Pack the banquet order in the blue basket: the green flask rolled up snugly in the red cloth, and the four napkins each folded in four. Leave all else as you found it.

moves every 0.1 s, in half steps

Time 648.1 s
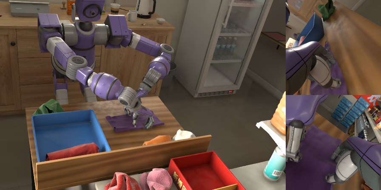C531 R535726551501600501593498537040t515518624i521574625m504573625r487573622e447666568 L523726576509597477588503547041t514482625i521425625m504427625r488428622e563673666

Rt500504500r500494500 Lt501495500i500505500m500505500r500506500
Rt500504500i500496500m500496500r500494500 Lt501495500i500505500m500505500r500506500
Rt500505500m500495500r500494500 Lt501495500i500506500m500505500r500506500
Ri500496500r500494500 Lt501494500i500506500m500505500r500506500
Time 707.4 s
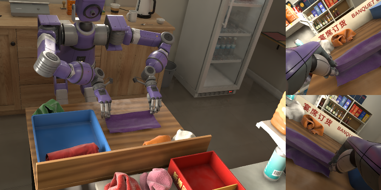C531 R490722556520592465534460415000t514543625i520551626m504550626r488547622e417658552 L549722578510592461466540585000t516458626i523447627m504454625r487453622e563660682

R493516518493500499500 L493518518494500498500
R495510512496500499500 L495510512496500499500
hold
hold
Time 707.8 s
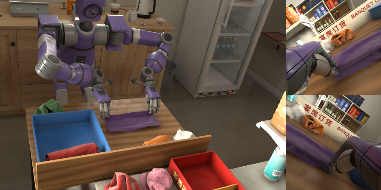C531 R490724558521590463534458416000t514543625i520551626m504550626r488547622e418661553 L548724580511591459466542584000t516458626i523447627m504454625r487453622e563660684

hold
Rt503516494i500490496m500497498r500502500 Lt501481493i498512495m500502498r500498500
Rt502504497i501499499m500504499r499509501 Lt500494497i498503498m500494500r500492500
R500500500t501490500i501512501m500512500r500513501 Lt499509499i499490500m500488500r499485500
Rt501485500i500514500m500514500r500516501 Lt499515499i499486500m500483501r500482501
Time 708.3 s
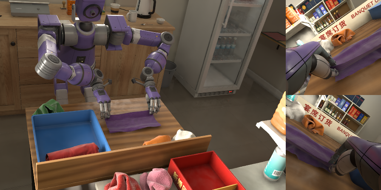C531 R490724558521590463534458416004t514539624i521557626m504558625r487557622e418661553 L548724580511591459466542584002t516461625i521442626m504446625r487442622e563660684

Rt501485500i499514499m500511500r500511499 Lt499516499i499489499m500484501r501489500
Rt500492500i500506499r500506499 Lt499509500i499496499m500491501
Rt500498500m500501500 Lt500502500i500500499m500497500
Ri500499500 Lm500501500
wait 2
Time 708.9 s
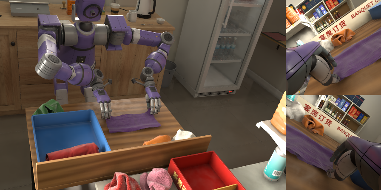C531 R490724558521590463534458416022t515528624i521566625m504565625r487566622e418661553 L548724580511591459466542584022t515472624i521434625m504435625r488434622e563660684

hold
R500498503 L499498502
R499494504 L498496506
R496492507 L496492507
R496492507 L496492507
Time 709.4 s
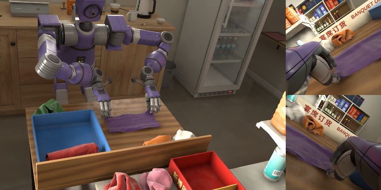C531 R489723559521590463534458416022t515528624i521566625m504565625r487566622e418660553 L548723581511591459466542584022t515472624i521434625m504435625r488434622e563660685

R496490510 L496490507
R498490509 L498490509
R498492506 L498492509
R497496503
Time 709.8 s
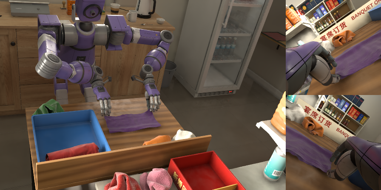C531 R489721561521590463534458416022t515528624i521566625m504565625r487566622e418660553 L547721583511591459466542584022t515472624i521434625m504435625r488434622e562659687

L499498502
hold
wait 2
R500474506509490505500t500494500i500506500m500506500r500506500e484464494 L500476503509510502500t500506500i500494500m500494500r500494500
R501452508516478509500t500489500i500511500m500512500r500512500 L500452506517520504500t500511500i500489500m500488500r500489500
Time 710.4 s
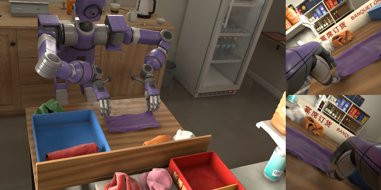C531 R489721561521591463534458416022t515528624i521566625m504565625r487566622e417658552 L547721583511591460467542585022t515472624i521434625m504435625r488434622e562658688

R502446504516470512500t500487500i500512500m500513500r500512500 L498448506520528504500t500513500i500488500m500487500r500488500
R506464500514468512500i500508500r500508500 L496464502517530502500i500492500r500492500
R515472486511466509500 L495476496514532499500
R521480479506466508500e459460499 L495482493511534496500e500498497
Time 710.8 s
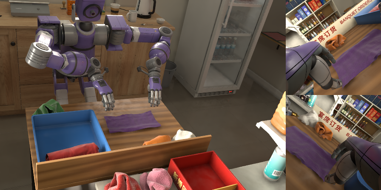C531 R490711562519596479557472423049t515515624i521579625m504579625r487579622e407647551 L546711584502596471486529595049t515485624i521421625m504421626r488421622e561655692

R525482468503466508500 L489484491510534495500
R530484462505466510500 L485486490508532494500
R537484455505466510500 L482490487508532494500
R539488455505466510500e496472505 L482492487510532495500
